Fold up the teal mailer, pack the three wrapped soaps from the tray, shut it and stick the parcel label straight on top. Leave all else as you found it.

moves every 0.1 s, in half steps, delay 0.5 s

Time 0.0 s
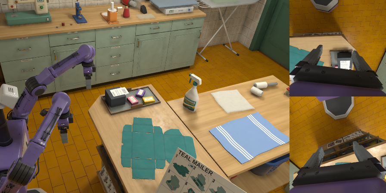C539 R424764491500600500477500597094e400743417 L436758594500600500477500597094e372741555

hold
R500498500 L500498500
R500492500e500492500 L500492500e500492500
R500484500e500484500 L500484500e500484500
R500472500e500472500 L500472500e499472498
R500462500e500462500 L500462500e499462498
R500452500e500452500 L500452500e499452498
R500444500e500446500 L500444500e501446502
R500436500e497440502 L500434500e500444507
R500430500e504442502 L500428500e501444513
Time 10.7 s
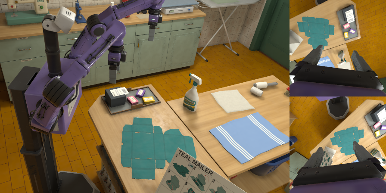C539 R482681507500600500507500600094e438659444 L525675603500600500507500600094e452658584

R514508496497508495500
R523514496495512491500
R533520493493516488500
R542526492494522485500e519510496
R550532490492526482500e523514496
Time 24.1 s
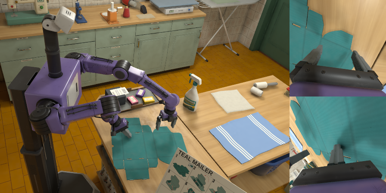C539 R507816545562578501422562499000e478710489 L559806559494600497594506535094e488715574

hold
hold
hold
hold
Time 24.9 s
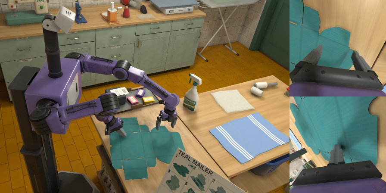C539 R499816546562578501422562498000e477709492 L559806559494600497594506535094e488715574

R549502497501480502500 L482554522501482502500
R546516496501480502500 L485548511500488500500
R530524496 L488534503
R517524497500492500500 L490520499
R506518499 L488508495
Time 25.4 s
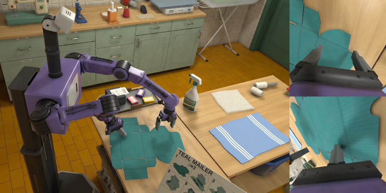C539 R500815545562578502422562497000e478710489 L559809561494600497591507540094e488716575

L487504494
L486502492
L485500490499500503500e496482489
L485492490497500502500e496478489
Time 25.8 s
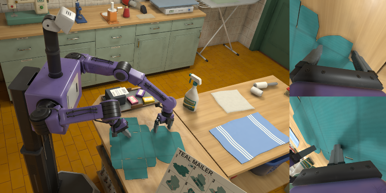C539 R507816545561579508422561489000e480712483 L556817563493600497588507547094e489719575

L483482491492502502500
L482470492488502500500
R506516499 L481458495483504498500
L475448493480506498500
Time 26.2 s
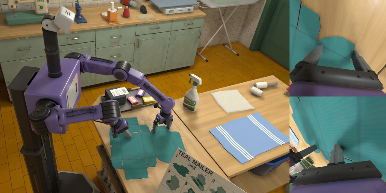C539 R507817545561579509422562488000e480712483 L555817563495600497588506547094e488717575

L469442495479508496500
L476436498480508493500
L475444501480510493500
L485456502
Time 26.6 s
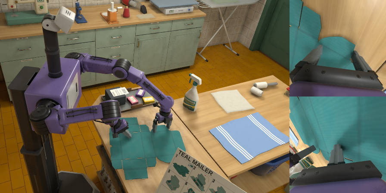C539 R507817545561579509422562488000e480712483 L555814563497600495588505547094e488712574

L497470506492506498500
L519496510501500502500
L538524510508494507500
L547558510517490509500
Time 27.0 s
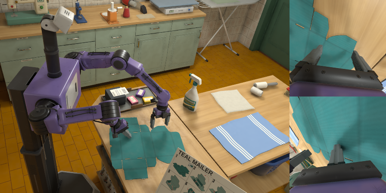C539 R507817545562578510423562488000e480713483 L550806562500599485590506544094e486699577

L546578504520490511500
L533580502519492510500
L522566499516494507500
L512544500
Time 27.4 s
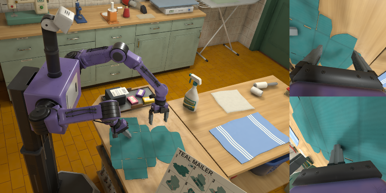C539 R507817545562578510423562488000e480713483 L548799563502598479591506540094e484693581

hold
hold
hold
hold
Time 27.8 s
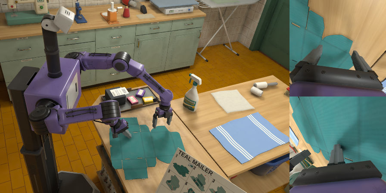C539 R507817545561578510422562488000e480712483 L555809564498599488589508545094e488707578

hold
hold
L507504500
hold
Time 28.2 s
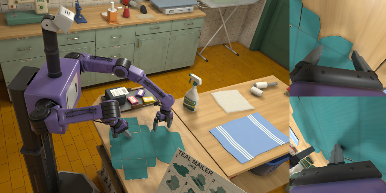C539 R507817545561578510423562488000e480712483 L556814564496600492588507547094e488714576

hold
hold
L504504500
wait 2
L504510500504500502500
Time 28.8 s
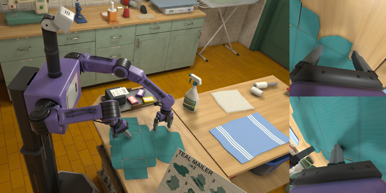C539 R507817545561578510423562488000e480712483 L556814564497600492588507547094e488714576

L503516498507500505500
L502522499508500507500
L502522496507500505500
L499520498
L499514498
L494508497
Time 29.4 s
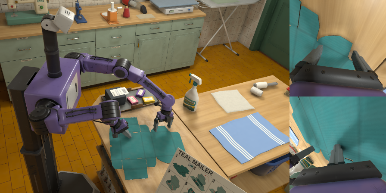C539 R507817545561578510423562488000e480712483 L556814564496600493588507547094e489715576

L490504494
L489504493
L492504493
L492504493
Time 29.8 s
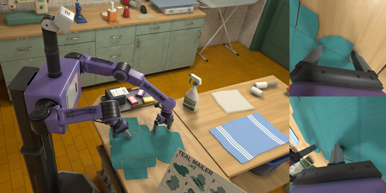C539 R507817545561578510423562488000e480712483 L556817563494600497588507547094e489720575

L492504493
hold
hold
L494504494
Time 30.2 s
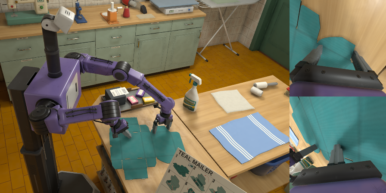C539 R507817545561578510422562488000e480712483 L555817563495600497588506547094e488718574

L497504495
L499506498
L502508499
hold
L501508497
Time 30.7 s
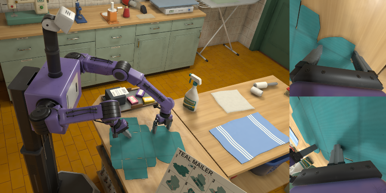C539 R507817545561579509422562488000e480712483 L555817563495600498588505547094e488717574

L498508497
L494506494
L492506493
L491504492
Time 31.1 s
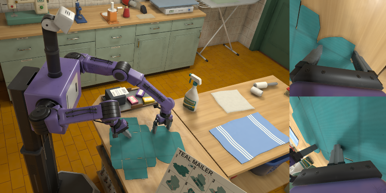C539 R507817545561578510422562488000e480712483 L555818563495600497588506547094e488718574

L489498493495500503500
L489490493
L489478493491502501500
L487468494488502500500
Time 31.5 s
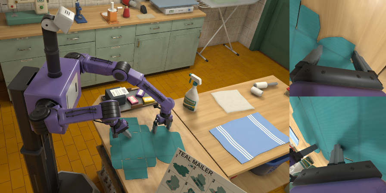C539 R507817545561578510423562488000e480712483 L555818563495600497588505547094e488718574

L483460494485504497500e493438508
L480454493482504497500
L474450494482506497500
L469450495480508498500
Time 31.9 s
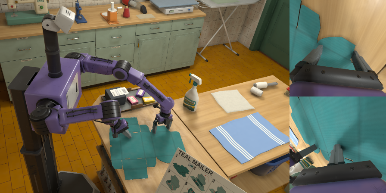C539 R507817545561579509422562488000e480712483 L555817563496600496588505547094e488716574

L465452495481510499500
L460458495483512498500
L462468494487510501500
L466478494489508502500
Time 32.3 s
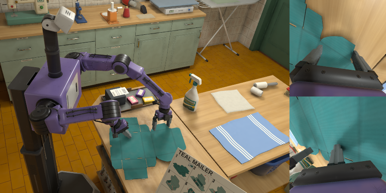C539 R507817545561579509422562488000e480712483 L554810563500599489589505546094e487707575

hold
L487498494
hold
hold
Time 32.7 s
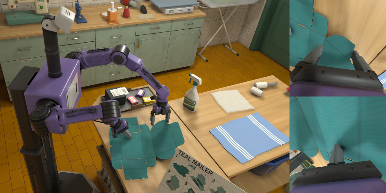C539 R507817545561579509422562488000e480712483 L550801563504598480591504541094e485695580

hold
L493504495498504504500
L491502496
L496498498
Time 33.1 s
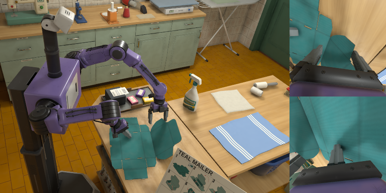C539 R507817545561578509422562488000e480712483 L547798563505597477592505539094e483690582

L507500500
L526518506504498507500
L546538508510492510500
L555566508519488512500
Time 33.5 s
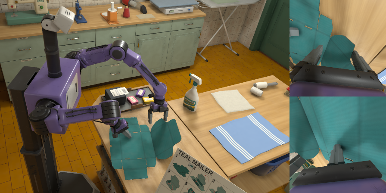C539 R507817545561578509422562488000e480712483 L547798563504597477592505538094e482690582

L554584506521486513500
L539586500520490511500
L527572498517492509500
L515546498
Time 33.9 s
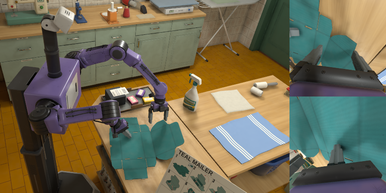C539 R507817545561578510423562488000e480712483 L548798563503597478592506538094e483690583

L508526498505498501500
hold
hold
hold
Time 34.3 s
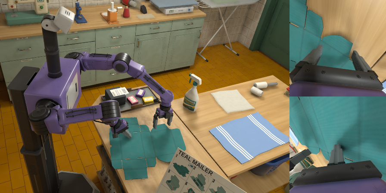C539 R507817545561578510422562488000e480712483 L555810564497599488589508545094e488707578

hold
L502506499
L499508498
L493512495
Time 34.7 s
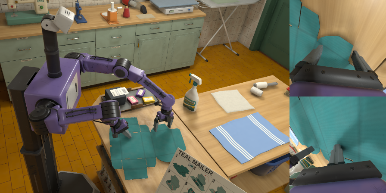C539 R507817545561578510423562488000e480712483 L556814564496600492588507546094e489715577

L487510494499500498500
L484500493496502498500
L485486495493502495500
L482466497488506495500
L473452497483508494500e485420518
L461442497480512493500e477406525
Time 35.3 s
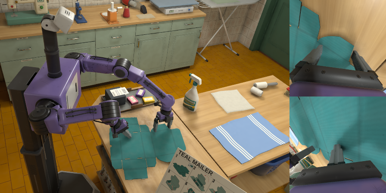C539 R507817545561578510423562488000e480712483 L556814563496600492588507546094e488714576

L452440497479514491500
L443444498481516490500
L437450499483518491500
L438462501485524490500
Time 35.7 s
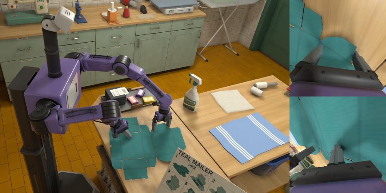C539 R507817545561578510422562488000e480712483 L554813563499599489589506545094e488708577

L444474502486530492500
L458488503487534494500
L474498503491534496500
L488502503
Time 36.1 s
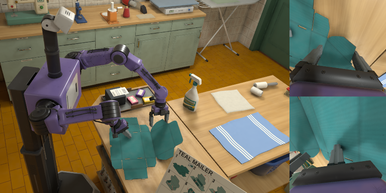C539 R507817545561578510422562488000e480712483 L548803562505597478592504539094e484693581

L496504500497514502500
hold
hold
hold
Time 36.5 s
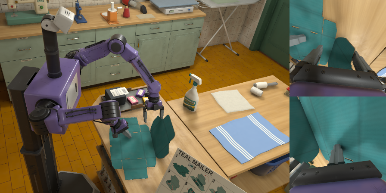C539 R507817545561578510423562488000e480713483 L540797563508595470597500526094e480683589

L502502499501502502460
L502498499501502502460
L502494499501502502460
L500494500501500502460
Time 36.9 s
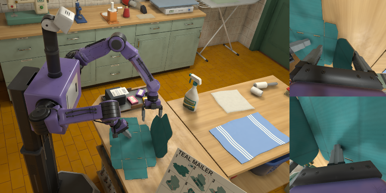C539 R507817545561578510423562488000e480712483 L538796563506594467599499516094e480683593

L502496499498500501460
L502498499498500501484
L503492498
L502484499
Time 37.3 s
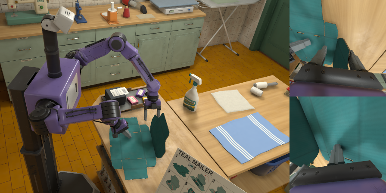C539 R507817545561578510423562488000e480712483 L538796563505594467599500515055e480683593

L495470499499500498500
L486458496500500496500
L476452495500500493500
L466450494501502490500
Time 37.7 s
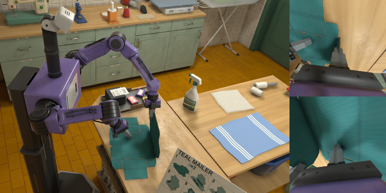C539 R507817545561578510423562488000e480713483 L537795563505594467599500515002e479682593

L458454492502502487500
L451458491502502487500
L448466490503500485500
L444472491503500485500
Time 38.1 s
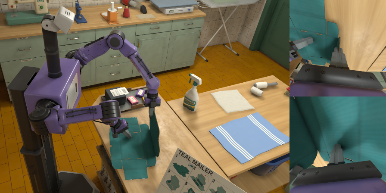C539 R507817545561578510422562488000e480712483 L536791563506594467599499515002e477679593

L442476492503500485500
L439480491503502485500
L438488492502502483500
L437496490502502483500
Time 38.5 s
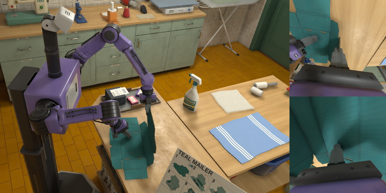C539 R507817545561578510423562488000e480712483 L530784562513594468599492515002e469670594

L437506490501500486500
L437514490500500493500
L444524491499500503500
L449532492498502513500
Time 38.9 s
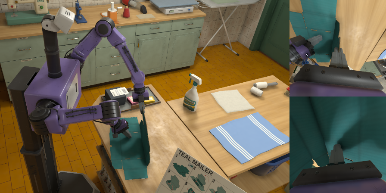C539 R507817545561578509423562488000e480712483 L521780561522593470597482515002e461663596

L462534494498502520500
L475530496498502524500
L495518499497502523500
L515504503498500520500
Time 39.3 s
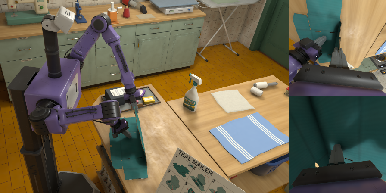C539 R507817545561578509423562488000e480712483 L512780559532590471595471515002e456660598

L538490506498500517500e508504477
L552480510498500520500e509504472
L562478511496502525500e521512467
L566480511495502531500e533524469
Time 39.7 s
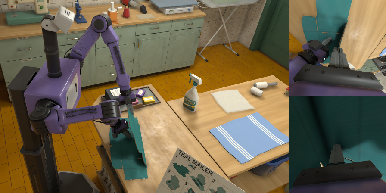C539 R507817545562578509423562488000e480713483 L505784558528591470596475515005e457661599

L570486510494502538500e549538477
L573494511493500541500
L573500511494500542500
L570504510493500541500
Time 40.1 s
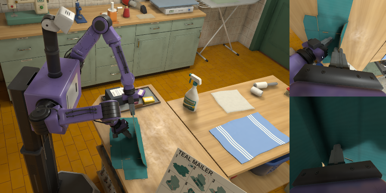C539 R507817545562578510423562488000e480712483 L509783559521593469597483515002e458661597

L561504509495500535500
L548504507495500528500
L531502505
hold
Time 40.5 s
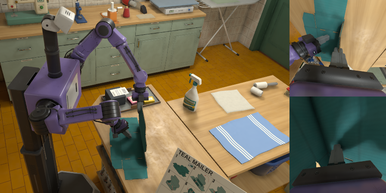C539 R507817545561578509423562488000e480712483 L519780561504594467599501515002e464665593

hold
L505498501
hold
hold
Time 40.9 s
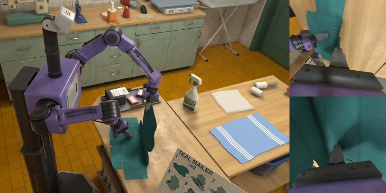C539 R507817545561578509423562488000e480712483 L529780562486592464597521515002e474675593

hold
L503500501
L503502501
L503502501499500503500
